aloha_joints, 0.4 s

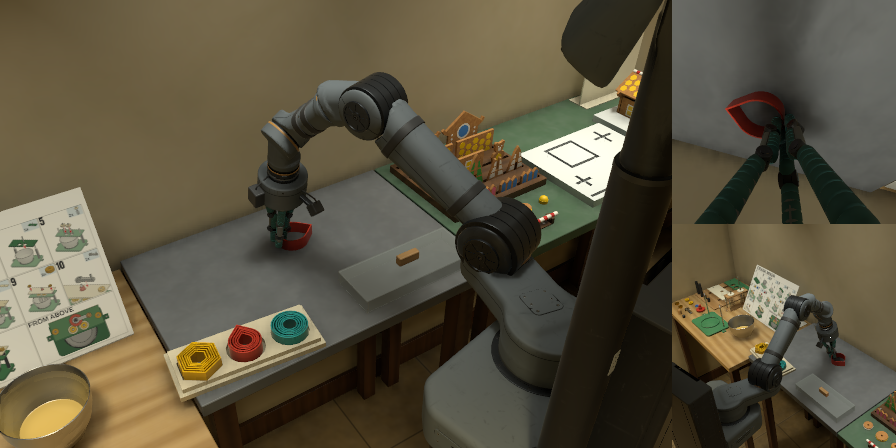R joints 23 -31 51 79 -17 45 -52, 709 -8 25, 21 -3 -98, -77 61 -18, 8. Torso joints 723. Base. Camera -233 677 944, 59 -53 -61, -68 -73 -2
[0.410, -0.549, 0.885, 1.376, -0.292, 0.784, -0.912, 0.06, 0.723, 0.000, 0.000, 0.000]

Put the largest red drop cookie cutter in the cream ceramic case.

[0.408, -0.545, 0.879, 1.372, -0.292, 0.797, -0.921, 0.15, 0.723, 0.000, 0.000, 0.000]
